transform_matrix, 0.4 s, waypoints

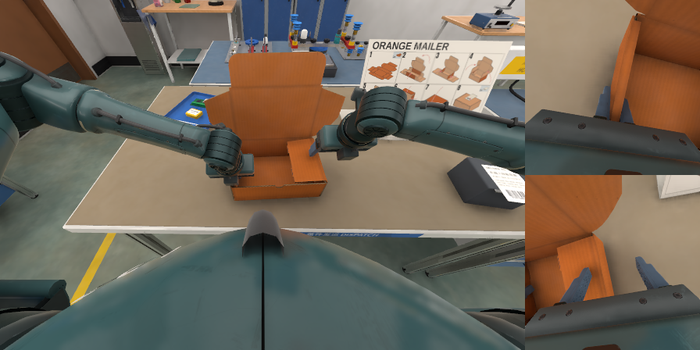R 457 -179 896, 48 3 -88, 5 -100 -1, 80. L 434 81 821, 43 3 -90, 6 -100 -1, 9. Base. Head 0 52. Camera 103 0 1243, 62 0 -79, 0 -100 0
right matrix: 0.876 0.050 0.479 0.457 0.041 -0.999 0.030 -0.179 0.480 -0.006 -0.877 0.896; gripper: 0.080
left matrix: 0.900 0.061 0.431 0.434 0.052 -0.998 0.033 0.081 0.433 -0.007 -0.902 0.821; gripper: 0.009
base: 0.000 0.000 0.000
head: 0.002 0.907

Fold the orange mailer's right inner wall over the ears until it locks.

right matrix: 0.883 0.055 0.465 0.456 0.046 -0.998 0.031 -0.159 0.466 -0.006 -0.885 0.865; gripper: 0.052
left matrix: 0.877 0.063 0.476 0.435 0.049 -0.998 0.041 0.081 0.478 -0.012 -0.878 0.811; gripper: 0.000
